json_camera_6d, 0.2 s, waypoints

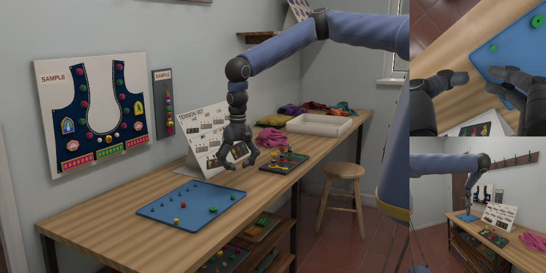R 125 116 1348, 4 96 27, -96 11 -26, 27, tips 0 -25 158, 15 25 160, -15 24 160. Camera 581, -4 -96 -26
{"arm": {"position": [0.125, 0.116, 1.348], "rotation": [0.276, 0.247, -0.929, -0.960, 0.110, -0.256], "gripper": 0.027, "thumb": [0.000, -0.025, 0.158], "index": [0.015, 0.025, 0.160], "middle": [-0.015, 0.024, 0.160]}}

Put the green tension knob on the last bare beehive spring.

{"arm": {"position": [0.093, 0.131, 1.307], "rotation": [0.438, 0.215, -0.873, -0.898, 0.148, -0.415], "gripper": 0.027, "thumb": [0.000, -0.025, 0.158], "index": [0.015, 0.025, 0.160], "middle": [-0.015, 0.024, 0.160]}}
